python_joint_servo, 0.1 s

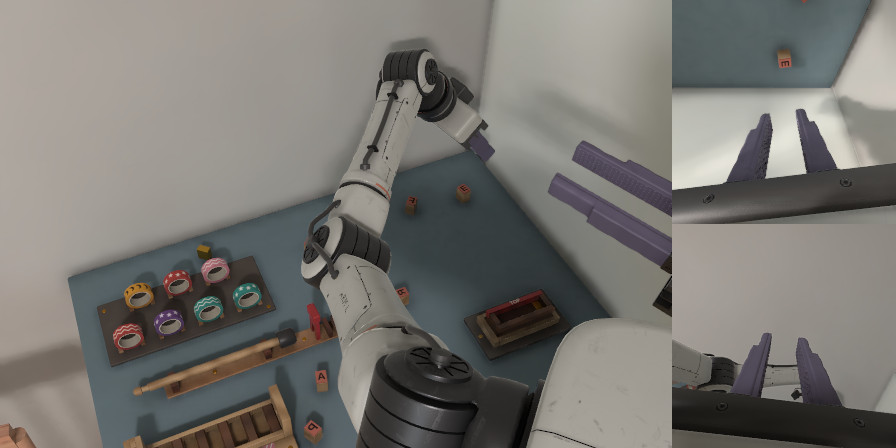R joints 26 -10 -41 134 -143 60 -17, 321 189 458, 25 96 14, 93 -28 23, 32. L joints 55 34 -22 55 59 -74 145, 698 360 130, 50 -30 -81, 52 85 0, 32. Torso joints 392. Camera -222 174 938, 61 30 -73, 40 -91 -4
right.servo_j([0.456, -0.179, -0.722, 2.334, -2.498, 1.047, -0.304])
right.gripper.move(0.032)
left.servo_j([0.961, 0.590, -0.392, 0.952, 1.034, -1.295, 2.524])
left.gripper.move(0.032)
torso.move(0.392)

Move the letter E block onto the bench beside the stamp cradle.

right.servo_j([0.457, -0.181, -0.724, 2.332, -2.502, 1.047, -0.304])
right.gripper.move(0.033)
left.servo_j([0.958, 0.594, -0.388, 0.951, 1.038, -1.294, 2.517])
